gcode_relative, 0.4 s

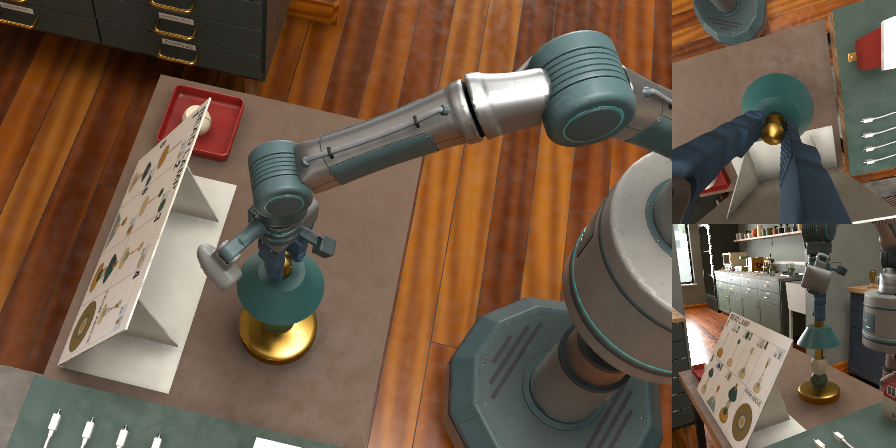R 516 492 1029, -1 0 -100, 13 99 -1, 25. Base. Camera 187 976 2241, 22 -43 -88, -81 -58 8

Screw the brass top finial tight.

G91 G1 X2.9 Y-0.3 Z-0.1 A0.0 B0.1 C-11.4 S15.8
